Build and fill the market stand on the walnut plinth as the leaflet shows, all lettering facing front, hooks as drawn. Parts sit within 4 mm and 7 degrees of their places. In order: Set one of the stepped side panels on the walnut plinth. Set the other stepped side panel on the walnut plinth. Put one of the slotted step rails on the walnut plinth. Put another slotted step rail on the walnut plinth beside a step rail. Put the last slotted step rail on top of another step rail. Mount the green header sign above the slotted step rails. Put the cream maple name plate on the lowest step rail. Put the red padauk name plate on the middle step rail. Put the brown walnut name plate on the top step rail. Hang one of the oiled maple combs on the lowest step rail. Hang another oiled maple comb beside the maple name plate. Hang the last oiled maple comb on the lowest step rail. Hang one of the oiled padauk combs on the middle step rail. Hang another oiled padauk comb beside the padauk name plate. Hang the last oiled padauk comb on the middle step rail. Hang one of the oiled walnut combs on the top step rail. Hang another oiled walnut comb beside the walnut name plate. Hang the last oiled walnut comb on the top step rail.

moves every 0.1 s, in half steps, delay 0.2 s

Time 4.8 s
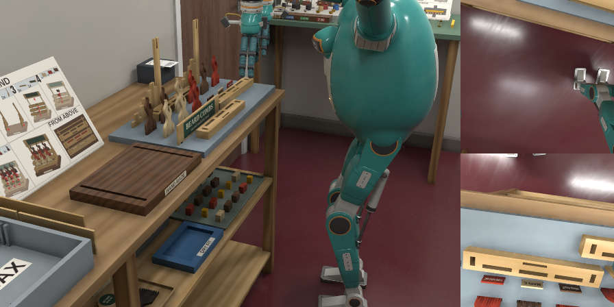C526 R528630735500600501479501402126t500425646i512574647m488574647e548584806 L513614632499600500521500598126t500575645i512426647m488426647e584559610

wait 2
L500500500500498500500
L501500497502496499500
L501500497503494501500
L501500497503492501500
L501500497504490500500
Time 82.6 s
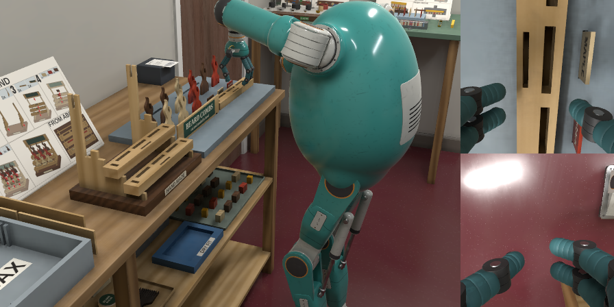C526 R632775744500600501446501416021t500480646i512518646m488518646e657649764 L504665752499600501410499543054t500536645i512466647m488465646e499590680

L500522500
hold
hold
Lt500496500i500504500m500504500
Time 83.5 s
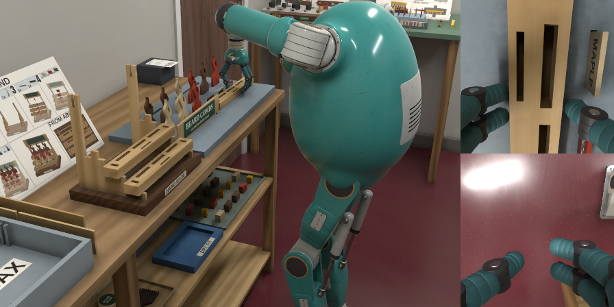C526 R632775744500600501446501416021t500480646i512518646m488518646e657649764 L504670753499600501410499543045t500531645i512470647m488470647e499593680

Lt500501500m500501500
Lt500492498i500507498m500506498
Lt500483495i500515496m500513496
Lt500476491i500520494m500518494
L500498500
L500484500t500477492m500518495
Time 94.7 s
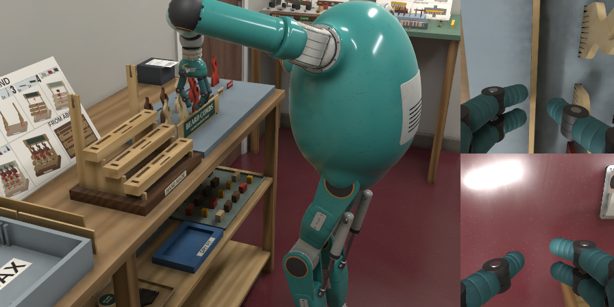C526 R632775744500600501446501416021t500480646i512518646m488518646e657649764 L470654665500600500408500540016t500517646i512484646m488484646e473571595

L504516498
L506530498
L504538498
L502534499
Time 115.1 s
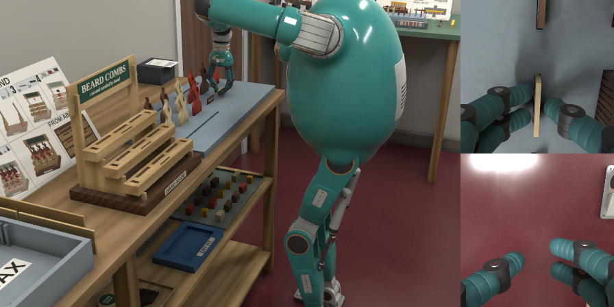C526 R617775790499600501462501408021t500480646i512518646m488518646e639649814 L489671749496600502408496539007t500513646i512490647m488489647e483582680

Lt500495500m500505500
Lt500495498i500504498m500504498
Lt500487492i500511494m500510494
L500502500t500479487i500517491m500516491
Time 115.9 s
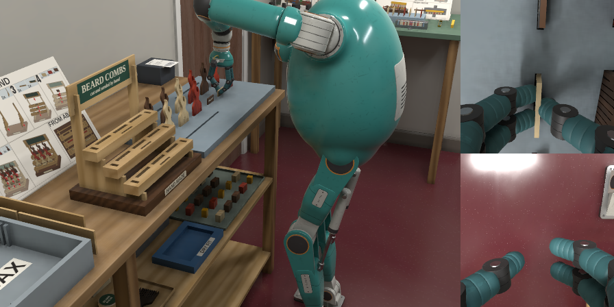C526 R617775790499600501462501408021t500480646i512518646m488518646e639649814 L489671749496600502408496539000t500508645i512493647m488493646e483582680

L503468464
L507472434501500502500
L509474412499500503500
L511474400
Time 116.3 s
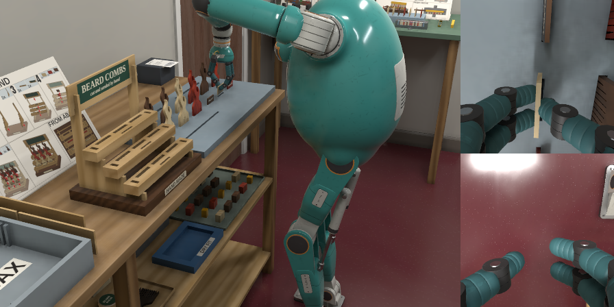C526 R617775790499600501462501408021t500480646i512518646m488518646e639649814 L490664741495600503408495539000t500508645i512493647m488493646e481576672

L511474396499500503500e498458410
L511472396e503458408
L507472397498498501500
L505476396496498502500
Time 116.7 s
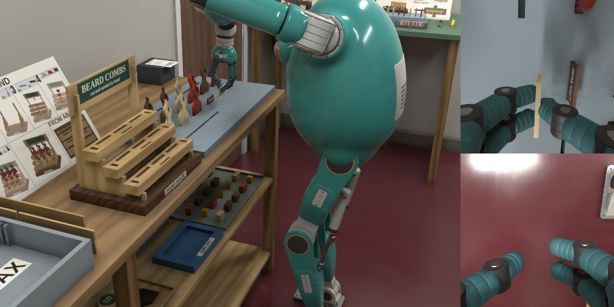C526 R617775790499600501462501408021t500480646i512518646m488518646e639649814 L492658719493600503408492539000t500508645i512493647m488493646e480567652

L497474398
L491476395499500503500
L485478396499500503500e538492387
L480478398e548494385
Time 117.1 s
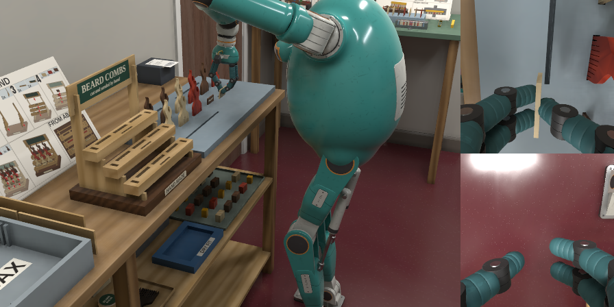C526 R617775790499600501462501408021t500480646i512518646m488518646e639649814 L491653696491600502408491539000t500508645i512493647m488493646e484564628

L474478400497500503500e555502386
L468480401e562510392
L461480401497500503500
L458482405
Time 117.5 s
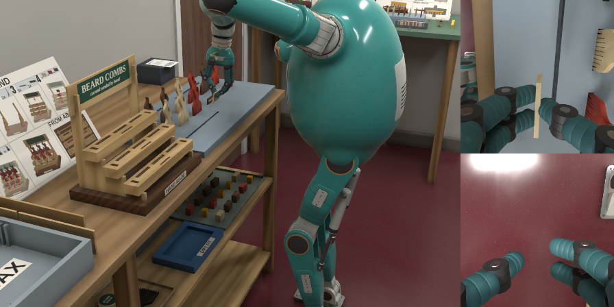C526 R617775790499600501462501408021t500480646i512518646m488518646e639649813 L486648674489599501408489539000t500508645i512493647m488493646e496564603

L457482405500498504500
L456484404500498504500
L460488402497500503500
L461492401497500503500
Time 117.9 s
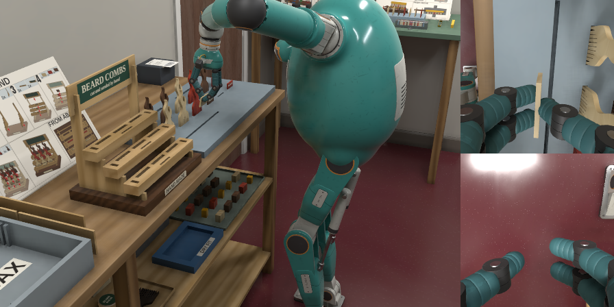C526 R617775790499600501462501408021t500480646i512518646m488518646e639649814 L476644652486599501408487538000t500508645i512493647m488493646e512570584

L463496400498500505500
L465500400
L467504399499500503500
L469506398500498504500e551524477
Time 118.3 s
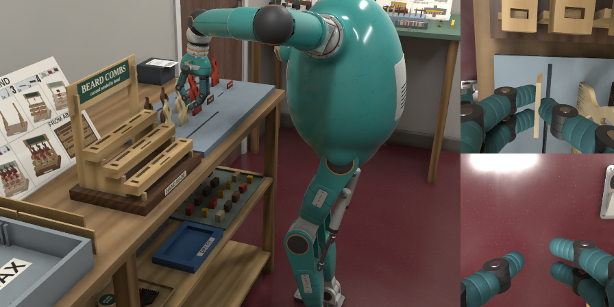C526 R617775790499600501462501408021t500480646i512518646m488518646e639649814 L468643630484599500409485538000t500508645i512493647m488493646e526576575

L473510399e546524481
L477516397497500503500e540518486
L479520396497500503500e534514488
L480520398500500504500e528512490
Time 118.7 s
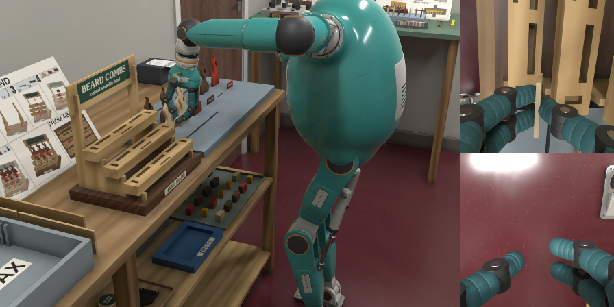C526 R618775790499600501462501408021t500480646i512518646m488518646e639649814 L462646608482598500409483538000t500508645i512493647m488493646e536581571

L480520404500500504500e519508494
L484524414497500503500e510506498
L488526444
L496528474
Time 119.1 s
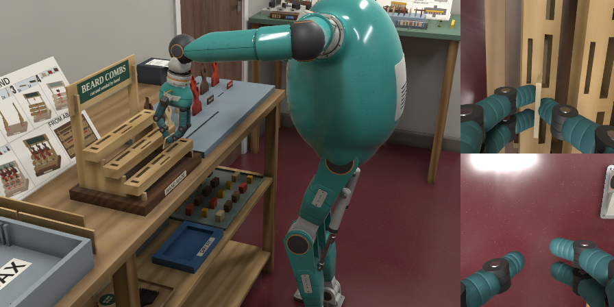C526 R617775790499600501462501408021t500480646i512518646m488518646e639649813 L457651587479598500409481538000t500508645i512493647m488493646e541583569

L499518492
hold
Lt500480489i500519490m500517491
hold
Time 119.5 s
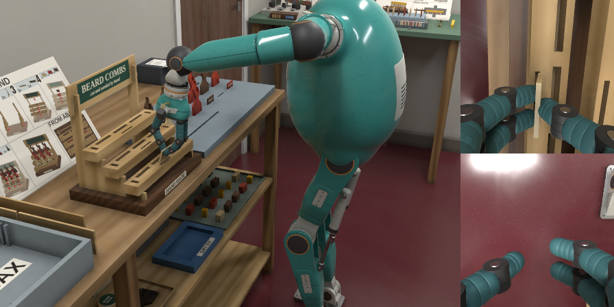C526 R617775790499600501462501408021t500480646i512518646m488518646e639649814 L457655583479598499410481538000t500508645i512493647m488493646e541582569

hold
hold
hold
L499498503
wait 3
L502502499499498503500
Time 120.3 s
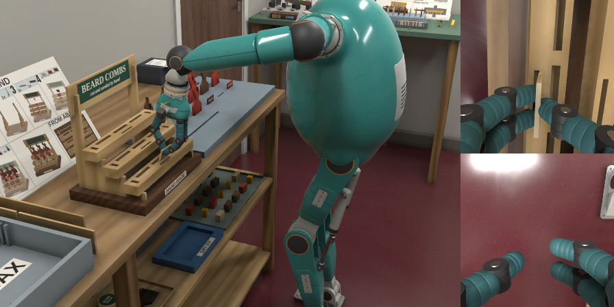C526 R617775790499600501462501408021t500480646i512518646m488518646e639649814 L456654583479598499410481538000t500508645i512493647m488493646e540582569

L503504501
L504506498499498503500
L504506498
L506508498
L506508500499500498500
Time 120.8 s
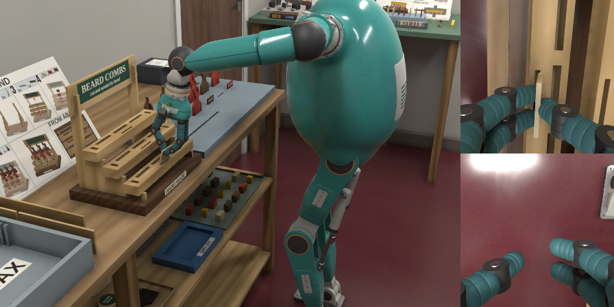C526 R617775790499600501462501408021t500480646i512518646m488518646e639649814 L457655583477597498409479537000t500508645i512493647m488493646e542583569

L498504501497500486500
L491502504495500476500
L486504502498502468500
L487504499504502468500
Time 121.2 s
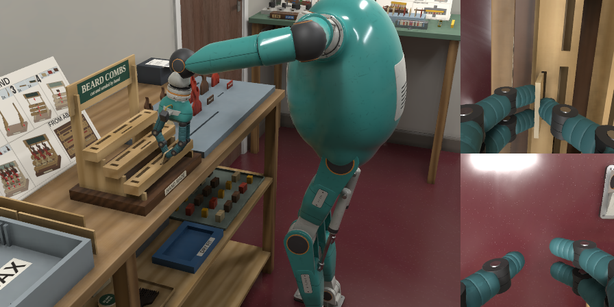C526 R617775790499600501462501408021t500480646i512518646m488518646e639649814 L457656583483599496408486537000t500508645i512493647m488493646e536580571

L491504499505502481500
L497502499501500493500
hold
hold
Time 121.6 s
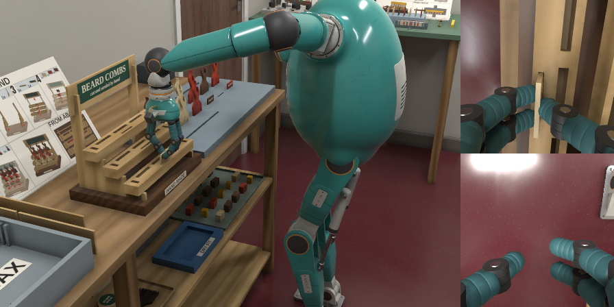C526 R617775790499600501462501408021t500480646i512518646m488518646e639649814 L455657583501600498408502538000t500508645i512493647m488493646e526578575

L500502500499500498500
L498504501498500494500
L498506501497502493500
L498506501497502493500
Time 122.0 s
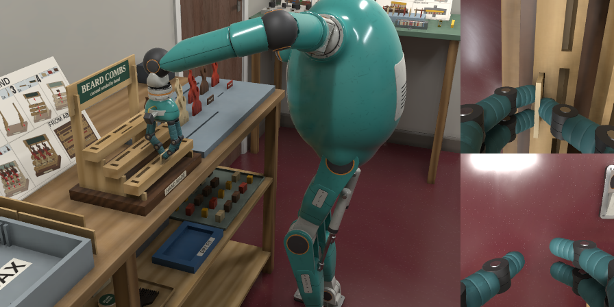C526 R617775790499600501462501408021t500480646i512518646m488518646e639649814 L455657583502600498408503538000t500508645i512493647m488493646e524577575

L498504501499500492500
L498504501500500494500t500485493i500515493m500513494
L500504500498500496500t500495498i500505498m500505498
Lt500501500i500499500m500499500
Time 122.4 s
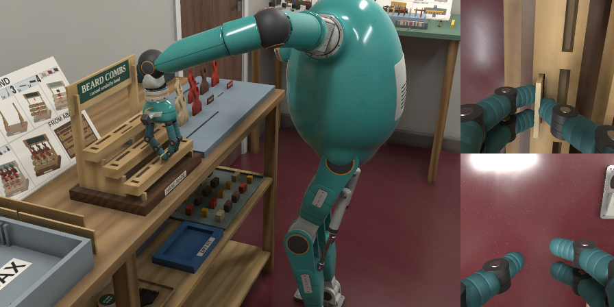C526 R617775790499600501462501408021t500480646i512518646m488518646e639649814 L455658584508600496408509539000t500508645i512493647m488493646e520577577

Lt500502500i500498500m500498500
Lt500503500i500497500m500497500
Lt500504500i500496500m500496500
Lt500506500i500493500m500494500
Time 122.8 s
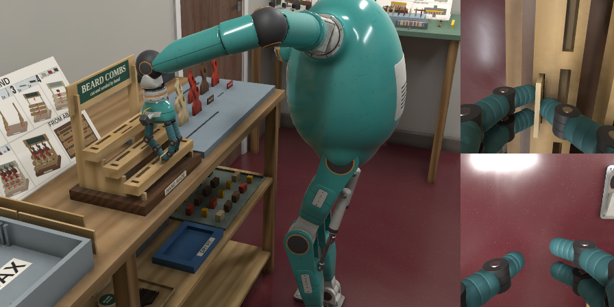C526 R617775790499600501462501408021t500480646i512518646m488518646e639649814 L455659584509599496408510539003t500511645i512491647m488491647e520577578

Lt500504500i500495500
hold
hold
hold
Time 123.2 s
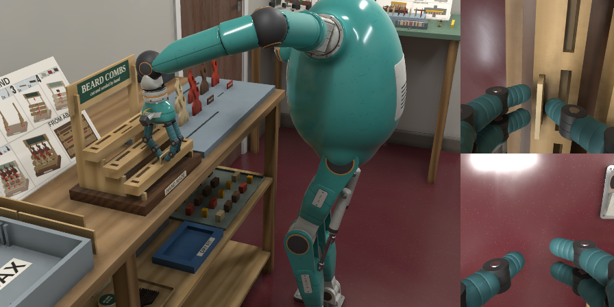C526 R617775790499600501462501408021t500480646i512518646m488518646e639649814 L455659584509599496408510539014t500516645i512485647m488485647e520577578

hold
L501482502
L502464510
L509460542501500502500
L516466576
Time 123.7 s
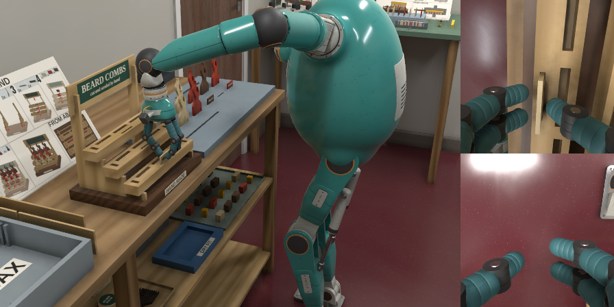C526 R617775790499600501462501408021t500480646i512518646m488518646e639649814 L455655584509599496408510539015t500516645i512485647m488485647e521576577

L522470595
L522472601503500501500
L521472604
L523472603501500502500
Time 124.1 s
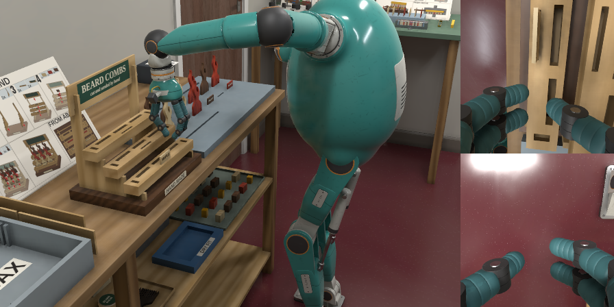C526 R617775790499600501462501408021t500480646i512518646m488518646e639649814 L460648603508600496408508539015t500516645i512485647m488485647e522576577

L521472604501500502500
L521474604503500501500
L524478605
L524484605503500501500
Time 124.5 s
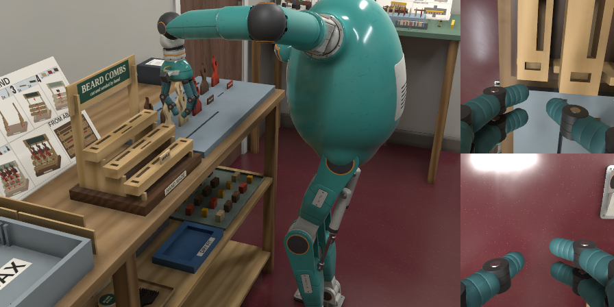C526 R617775790499600501462501408021t500480646i512518646m488518646e639649814 L465642626506600497408507539015t500516645i512485647m488485647e517573580

L522492606
L523500607503500501500e446474548
L525508607503500501500e446472559
L524510605502500504500
